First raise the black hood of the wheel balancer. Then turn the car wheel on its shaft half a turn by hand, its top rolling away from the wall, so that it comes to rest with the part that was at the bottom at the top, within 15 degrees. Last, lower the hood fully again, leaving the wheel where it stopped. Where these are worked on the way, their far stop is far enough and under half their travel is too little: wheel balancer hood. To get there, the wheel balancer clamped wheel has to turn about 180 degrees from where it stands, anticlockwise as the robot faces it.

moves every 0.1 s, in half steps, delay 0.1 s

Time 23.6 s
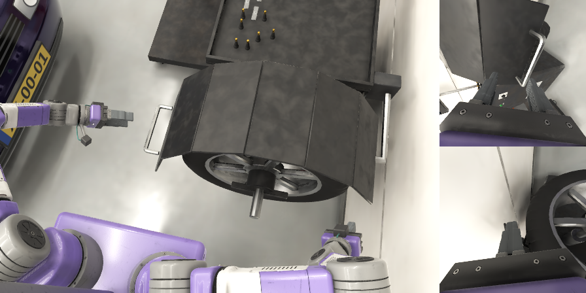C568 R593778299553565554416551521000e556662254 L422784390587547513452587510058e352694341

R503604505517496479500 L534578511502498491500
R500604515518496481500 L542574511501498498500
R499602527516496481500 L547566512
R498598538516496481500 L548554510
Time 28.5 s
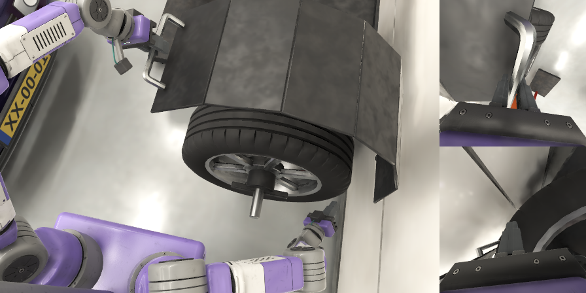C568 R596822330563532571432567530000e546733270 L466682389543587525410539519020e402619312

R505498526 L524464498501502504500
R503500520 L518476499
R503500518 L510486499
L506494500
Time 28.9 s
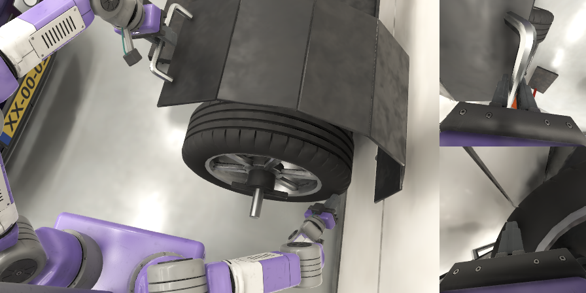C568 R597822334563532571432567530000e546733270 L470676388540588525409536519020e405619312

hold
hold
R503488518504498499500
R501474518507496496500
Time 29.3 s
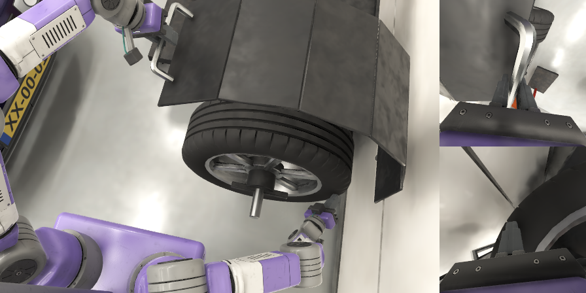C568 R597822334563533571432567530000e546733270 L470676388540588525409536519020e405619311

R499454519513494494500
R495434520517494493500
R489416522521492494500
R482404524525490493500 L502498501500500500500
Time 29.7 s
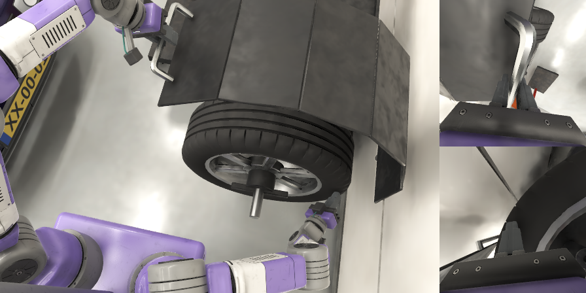C568 R596813334562526574433567533000e549729269 L470676388540588525409536519020e405619311

R468392527528486495500
R456386530528486497500e527440484
R443388534529484498500
R433394535527482499500
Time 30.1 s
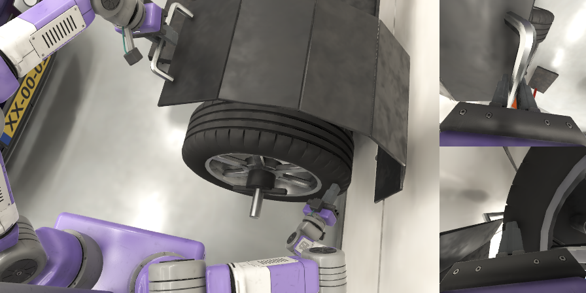C568 R587789337555508583432562539000e556714264 L470676388540588525409536519020e405619312

R421404538523482502500
R413412540521482503500
R406422542520482505500
R398432544518482505500
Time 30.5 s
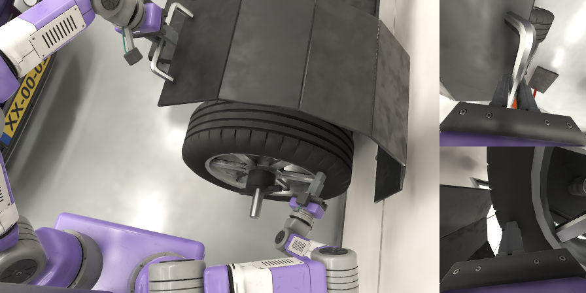C568 R572773340546497589427556540000e558706263 L470676388540588525409536519020e405619312

R392444544517480508500e499492519
R388452545513480509500e497498521
R385462543509480510500e495502528
R383472542509478510500e491510538
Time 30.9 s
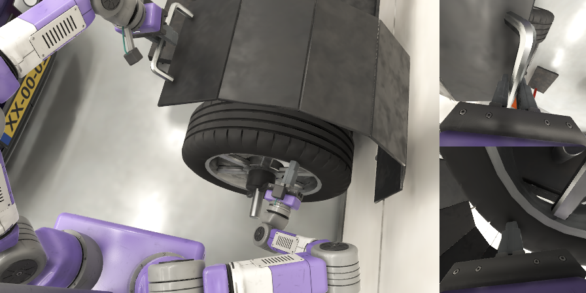C568 R550763346535490593420548535000e558704266 L470676388540588525409536519020e405619312

R379486543508476512500e487522543
R377498544504476515500e483532544
R379510543502476514500e478540547
R381520543500476515500e474542550
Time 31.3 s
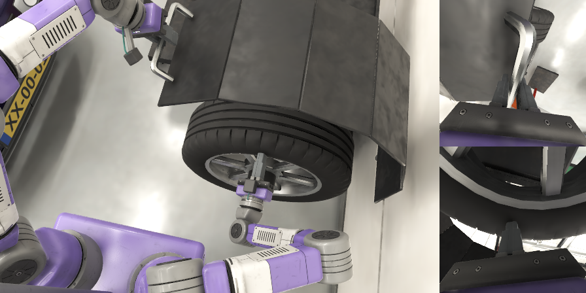C568 R526761351522490597411539524000e556708272 L470676388540588525409536519020e405619312

R385530541496476516500e470544550
R388540538493476514500
R394554539492476515500
R400566537490476515500
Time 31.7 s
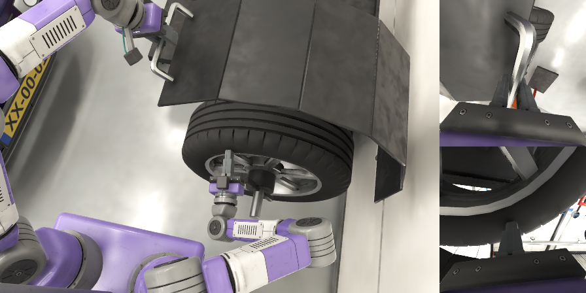C568 R502768356506495600405531508000e550718281 L470676388540588525409536519020e405619312

R408576535485476514500
R416586535483476513500
R425592531480476512500
R433596528480478510500
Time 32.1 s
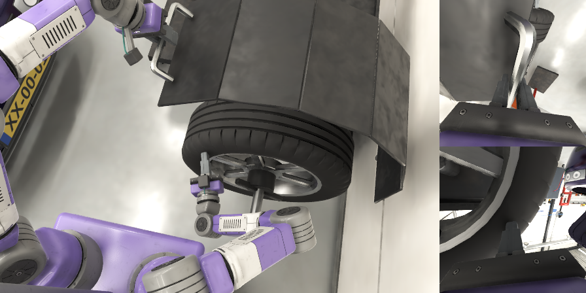C568 R483786360490507599403521488000e542727290 L470676388540588525409536519020e405619312

R447592525481482507500
R458588522481484505500
R470576519483486505500
R480562518485488504500
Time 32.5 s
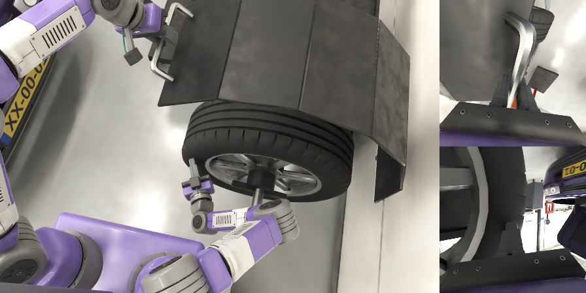C568 R472805362476521595405513473000e533734296 L470676388540588525409536519020e405619311

R488542516488492503500
R494526516494496502500
R496512516498498501500
hold
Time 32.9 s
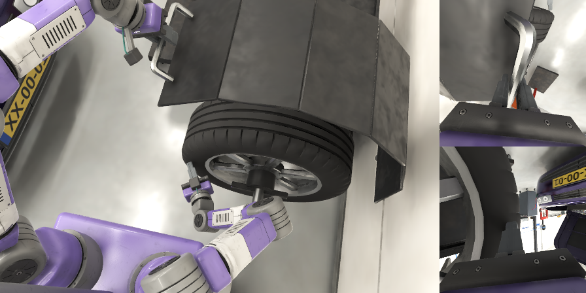C568 R469815362470528591406510467000e529737298 L470676388540588525409536519020e405619311

hold
hold
R495496495e504504491 L499506502499500498500
R490494470500500500540 L493516504499500496500
R489494437500500500540 L481534507498500494500
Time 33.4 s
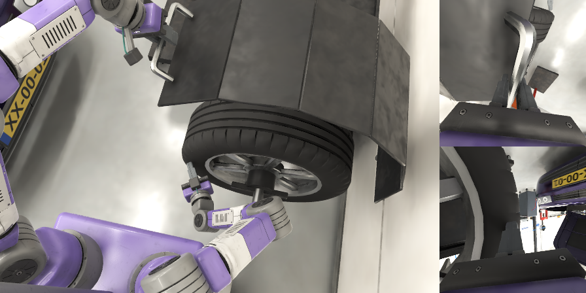C568 R469814361470528591406510467000e530737296 L470676388540588525409536519020e404619311

R491490422500500500540 L471550508497500490500
R493486421500500500540 L461568510497500488500
R495482429500500500540 L456580512496500486500
R497484443501500502540 L454594513496500486500
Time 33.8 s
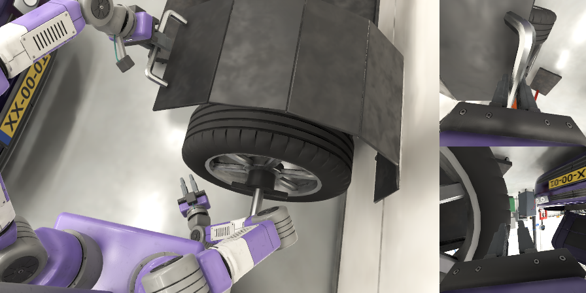C568 R467812347471528591406510467029e533738291 L465684389546585524412542519020e399619313

R498488461501500502540 L452600513496498486500
R499494480500500500536 L454604513494498487500
L458606511494498487500
L459608511494500487500
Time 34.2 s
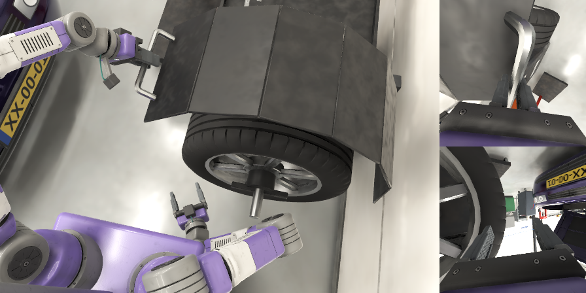C568 R466809337471528591406510467093e535738288 L454707392557579522418554518020e387626323

L463608510496500486500
L467610509496498486500e453568556
L469610508496498486500
L473610507494500487500
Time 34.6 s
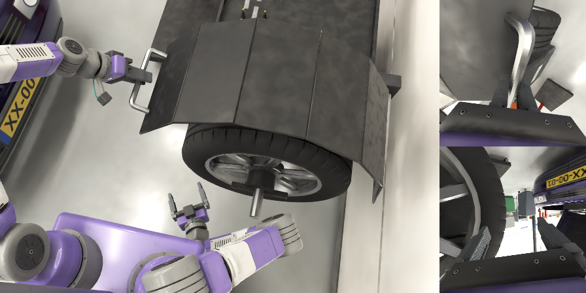C568 R466809337471528591406510467094e535738288 L446730393567572520425564517020e375641335

L477610506494500487500
L481610507496498486500
L483612507496498486500
L487612506496498486500
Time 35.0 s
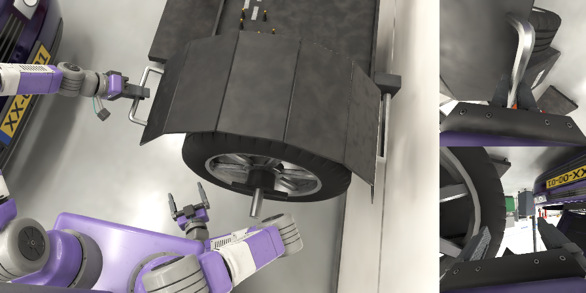C568 R466809337471528591406510467094e535738288 L441750394574565518433572515020e366659342

L491612505494498487500
L495614503494498487500
L497614503494500487500
L501614502496500485500
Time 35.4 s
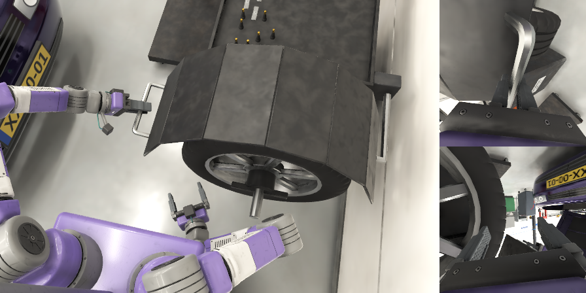C568 R466809337471528591406510467094e535738288 L439774395581556517442580513020e361685346

L502610501496498486500
L507602502495498489500
L507590502495498491500
L507570502496498493500
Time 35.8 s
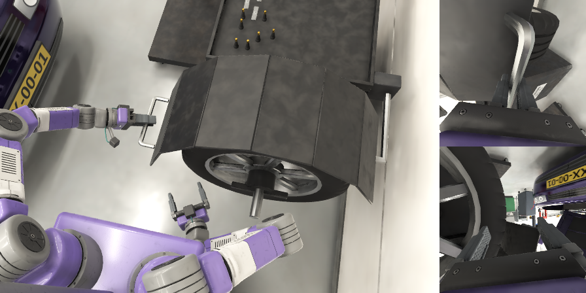C568 R466809337471528591406510467094e535738288 L439797395588546515452587511020e365712345

L507558502497498497500
L505546503498498499500
L504536501
L502520501499498502500
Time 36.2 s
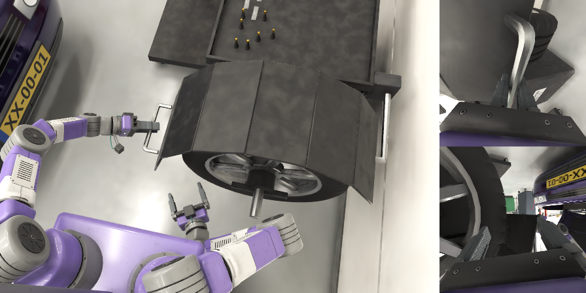C568 R466809337471528591406510467094e535738288 L441808394590541514458590510020e373727341

hold
hold
hold
hold
hold
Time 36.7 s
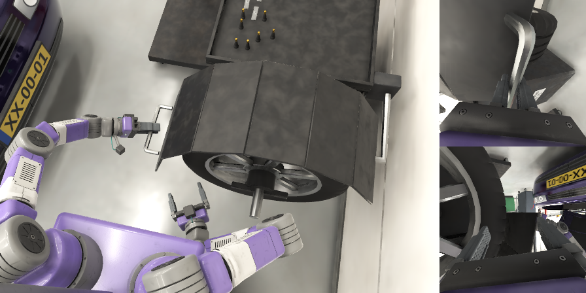C568 R466809337471528591406510467094e535738288 L441809394590541515458590510020e373727341

R501502504
hold
hold
hold
L502510501499500502522
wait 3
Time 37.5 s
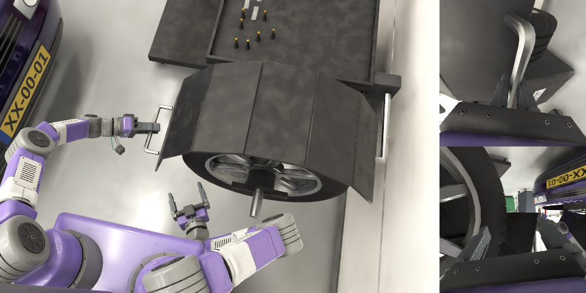C568 R466809338471528591406510467094e535738288 L441809394590541514458590510020e374727341

L502510501
L501500502
hold
hold
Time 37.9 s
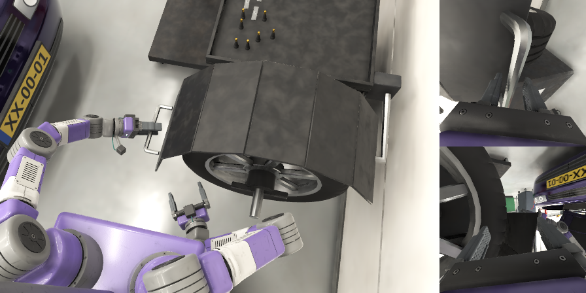C568 R466809338471528591406510467094e535738288 L441810394590541514457590509042e374728341

L492496500500500500540
L479490497500500500540
L461480494500500500540
L446474492500500500540
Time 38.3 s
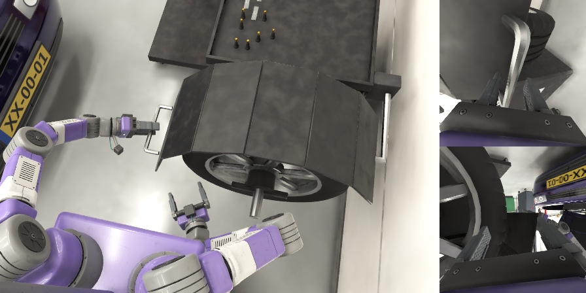C568 R466809338471528591406510467094e535738288 L437808394590541514457590509060e370725341

L435466491500500500533
L433458489
L437450488
L445448490e456442497
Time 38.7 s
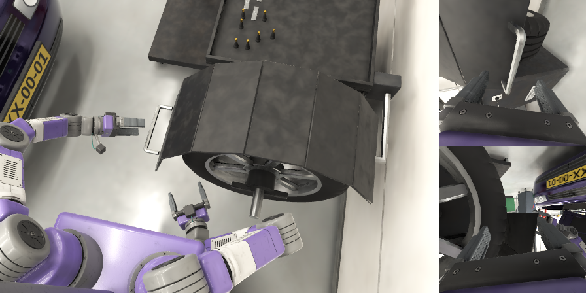C568 R466809338471528591406510467094e535738288 L425801392590542515457590509094e361718340

L459454493
L472464497
L485476498
hold
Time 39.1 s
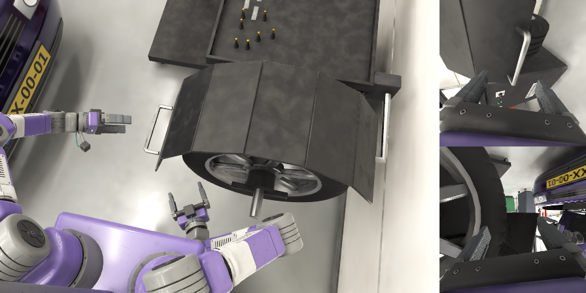C568 R466809338471528591406510467094e535738288 L417792391590542515457590509093e353708340

L499498498
hold
hold
hold
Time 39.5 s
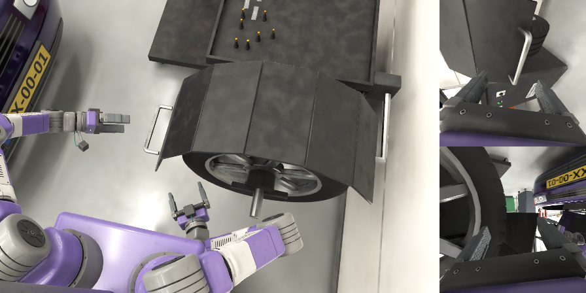C568 R466809338471528591406510467094e535738288 L416791390590541514457590509093e352706339

hold
hold
hold
hold
